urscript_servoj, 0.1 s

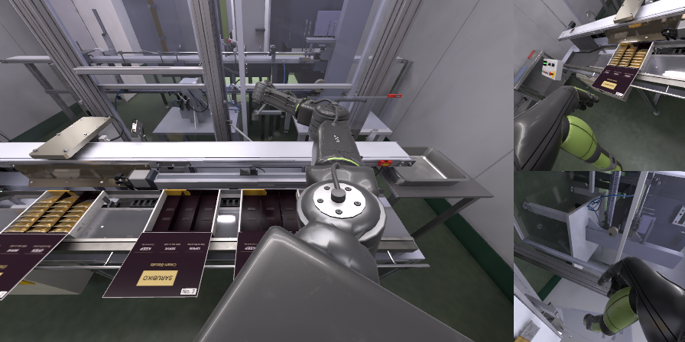R joints 75 75 -74 59 23 -89 16, 338 -790 256, -74 -45 -50, 56 -82 -10, 34, tips 15 13 125, 15 80 126, 6 43 74, -10 40 66, -22 39 60. L joints 82 59 -49 120 72 -101 51, 450 252 360, 0 0 -100, -100 0 0, 96, tips 15 12 123, 21 -106 124, 4 -106 125, -13 -107 122, -28 -104 102. Torso joints 386. Base. Head -56 45. Camera 68 -69 622, 40 -58 -71, -83 -56 0
servoj([1.3020, 1.3023, -1.2989, 1.0269, 0.4076, -1.5608, 0.2824]) # right
rq_move(165) # right
set_thumb([0.015, 0.013, 0.125]) # right
set_index([0.015, 0.080, 0.126]) # right
set_middle([0.006, 0.043, 0.074]) # right
set_ring([-0.010, 0.040, 0.066]) # right
set_little([-0.022, 0.039, 0.060]) # right
servoj([1.4339, 1.0243, -0.8545, 2.0926, 1.2484, -1.7634, 0.8955]) # left
rq_move(0) # left
set_thumb([0.015, 0.012, 0.123]) # left
set_index([0.021, -0.106, 0.124]) # left
set_middle([0.004, -0.106, 0.125]) # left
set_ring([-0.013, -0.107, 0.122]) # left
set_little([-0.028, -0.104, 0.102]) # left
set_torso([0.386])
set_base([0.000, 0.000, 0.0000])
set_head([-0.9761, 0.7854])

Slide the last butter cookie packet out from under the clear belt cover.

servoj([1.2976, 1.3137, -1.2974, 1.0563, 0.4109, -1.5769, 0.2909]) # right
rq_move(169) # right
set_thumb([0.015, 0.015, 0.125]) # right
set_index([0.015, 0.078, 0.126]) # right
set_little([-0.021, 0.039, 0.059]) # right
set_base([0.000, 0.000, 0.0001])
set_head([-0.9731, 0.7853])
